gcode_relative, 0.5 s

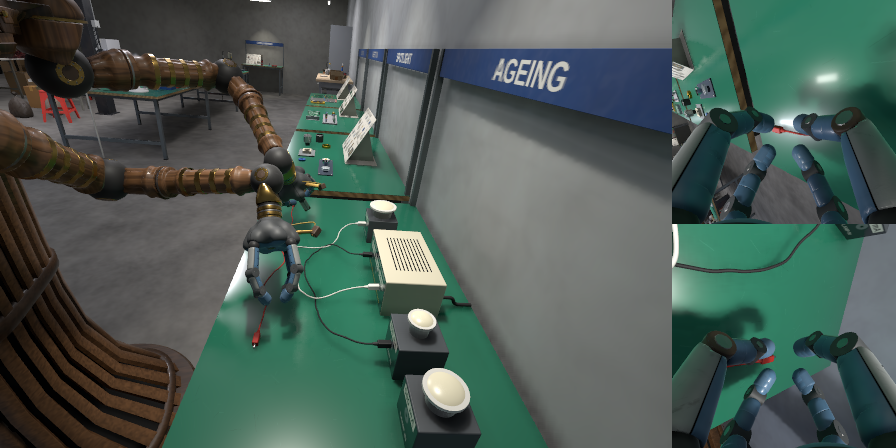R 536 -214 92, -3 -72 -70, -73 -46 50, 37, tips 0 -29 179, 29 0 178, 0 28 178, -28 0 179. L 695 301 93, 37 61 -70, 35 -79 -50, 38, tips 0 29 179, 29 0 178, 0 -28 179, -28 0 178. Camera 468 -770 586, 29 83 -48, 95 -29 8

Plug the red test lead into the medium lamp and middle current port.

T1 G91 G1 X-29.6 Y23.4 Z-6.9 A0.5 B-0.1 C-12.3 S37.5
T2 G91 G1 X-20.1 Y60.0 Z-7.7 A-0.6 B0.3 C12.3 S37.8
